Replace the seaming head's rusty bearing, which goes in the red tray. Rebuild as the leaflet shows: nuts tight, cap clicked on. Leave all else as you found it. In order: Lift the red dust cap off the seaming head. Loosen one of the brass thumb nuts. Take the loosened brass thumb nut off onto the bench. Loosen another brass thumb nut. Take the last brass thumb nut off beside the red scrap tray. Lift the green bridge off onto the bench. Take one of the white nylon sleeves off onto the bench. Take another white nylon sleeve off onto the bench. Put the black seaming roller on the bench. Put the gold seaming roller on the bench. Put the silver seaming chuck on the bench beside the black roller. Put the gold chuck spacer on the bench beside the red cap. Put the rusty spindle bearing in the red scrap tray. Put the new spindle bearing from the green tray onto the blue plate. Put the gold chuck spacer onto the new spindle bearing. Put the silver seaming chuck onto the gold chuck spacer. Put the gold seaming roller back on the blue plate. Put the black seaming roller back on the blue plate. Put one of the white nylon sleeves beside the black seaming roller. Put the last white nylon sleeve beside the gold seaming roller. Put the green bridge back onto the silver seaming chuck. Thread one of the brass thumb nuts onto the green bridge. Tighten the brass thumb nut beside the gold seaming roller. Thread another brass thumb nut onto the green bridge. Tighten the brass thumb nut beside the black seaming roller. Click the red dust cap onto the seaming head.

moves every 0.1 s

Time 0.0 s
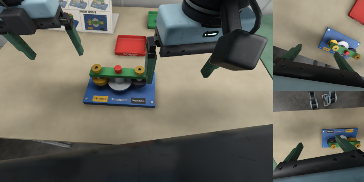C560 R526556287499600500401499488110e601514296 L454561310501600500599499512110e389519269

hold
B500500505
B501499517
B502498534
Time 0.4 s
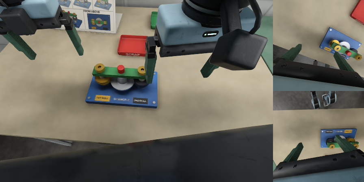C560 R526556287499600500401499488110e602514295 L454561310501600500599499512110e389519271

B502498549
B503497560
B503497566
B503497566
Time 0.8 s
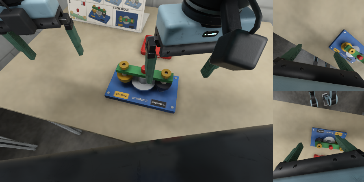C560 R526556287499600500401499488110e603514294 L454561310501600500599499512110e390519272

B503497563
B503497553
B502498540
B501499525
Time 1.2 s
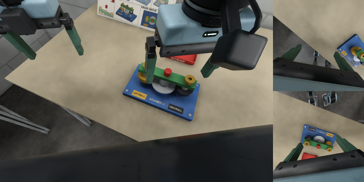C560 R526556287499600500401499488110e602514295 L454561310501600500599499512110e389519270

hold
hold
hold
hold
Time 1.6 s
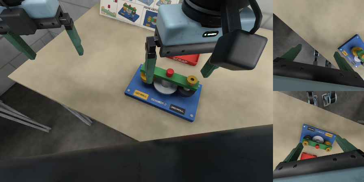C560 R526556287499600500401499488110e601514296 L454561310501600500599499512110e389519269

hold
R501502505500516500460
R503504510500533500460
R504506514500545500460e506495495
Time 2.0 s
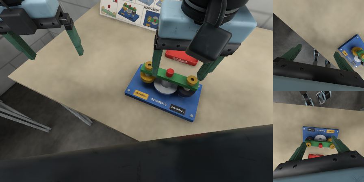C560 R527557290499600500402499520078e602514296 L454561310501600500599499512110e389519269

R504507516501551499460e505493495
R503507517501554499467e504492495
R504507517500554500500e505492494
R504507517500554500500
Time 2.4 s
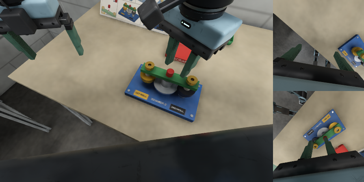C560 R528560298500600500447500585038e604511293 L454561310501600500599499512110e389519269

R504507516501554500500
R504507516501554500500
R504506516501550500500e502494496
R503505513501541500500e501493496
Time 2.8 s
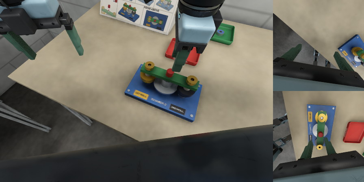C560 R530563304500600500522500597038e605509292 L454561310501600500599499512110e389519269

R502503508501530500500
R501502504500516500500
R500501502500505500500
hold
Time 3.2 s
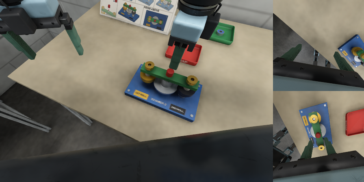C560 R530564306500600500542500591038e605508292 L454561310501600500599499512110e389519269

hold
R498508500
R497517501
R498524501
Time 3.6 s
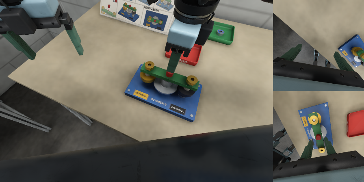C560 R529569306500600500542500591038e605510293 L454561310501600500599499512110e389519269

R500526500
R500521500
R500514500
hold
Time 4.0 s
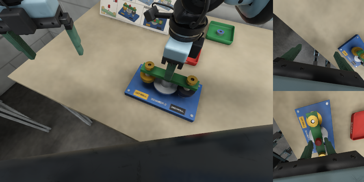C560 R529577306500600500542500591038e604514295 L454561310501600500599499512110e389519269

R500502500
R500500500
R500500500500500500472
R500500500
hold
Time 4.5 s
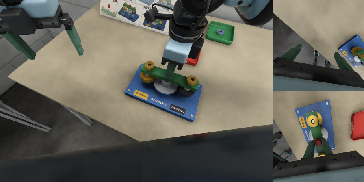C560 R529577306500600500542500591022e605514295 L454561310501600500599499512110e389519269

hold
hold
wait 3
R500490500e500492497
R500481502
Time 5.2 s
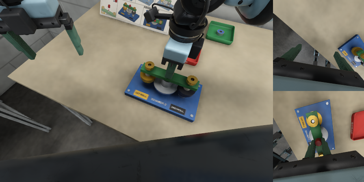C560 R529575306500600500542500591021e605513294 L454561310501600500599499512110e389519269

R496483510
R492494522
R488509534
R485522541
